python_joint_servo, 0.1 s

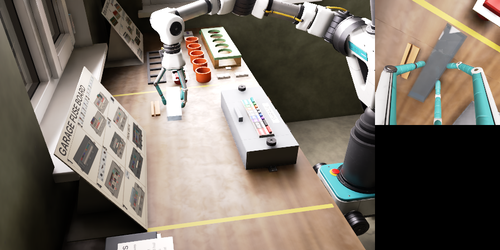R joints 129 20 -118 54 -63 85 30, 771 -114 17, 0 0 -100, -100 5 0, 62, tips 0 -45 200, 28 18 200, -29 18 200. Torso joints 130. Base. Camera 818 1018 666, -6 -83 -56, -99 11 -6
arm.servo_j([2.245, 0.357, -2.062, 0.940, -1.095, 1.486, 0.528])
arm.gripper.move(0.062)
arm.move_thumb(0.000, -0.045, 0.200)
arm.move_index(0.028, 0.018, 0.200)
arm.move_middle(-0.029, 0.018, 0.200)
torso.move(0.130)
base.move(0.000, 0.000, 0.000)

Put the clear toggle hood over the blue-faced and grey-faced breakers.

arm.gripper.move(0.047)
arm.move_thumb(0.000, -0.031, 0.198)
arm.move_index(0.021, 0.009, 0.198)
arm.move_middle(-0.026, 0.015, 0.200)
